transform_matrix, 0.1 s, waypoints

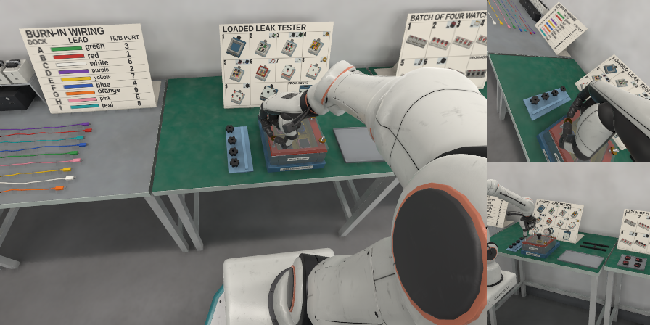R 492 4 122, 0 1 -100, 87 49 1, 4, tips 25 49 155, 26 83 157, 9 64 89, -15 61 79, -31 60 72. Base. Head -6 54. Camera 13 149 673, 59 -6 -81, -10 -99 0
matrix: -0.493 0.870 0.002 0.492 0.870 0.493 0.010 0.004 0.008 0.007 -1.000 0.122; gripper: 0.004; thumb: 0.025 0.049 0.155; index: 0.026 0.083 0.157; middle: 0.009 0.064 0.089; ring: -0.015 0.061 0.079; little: -0.031 0.060 0.072
base: 0.000 0.000 0.000
head: -0.104 0.941

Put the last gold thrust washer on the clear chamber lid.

matrix: -0.492 0.870 0.001 0.491 0.870 0.492 0.012 0.004 0.009 0.007 -1.000 0.120; gripper: 0.000; thumb: 0.025 0.056 0.151; index: 0.027 0.076 0.153; ring: -0.015 0.062 0.079; little: -0.030 0.059 0.072
head: -0.106 0.941
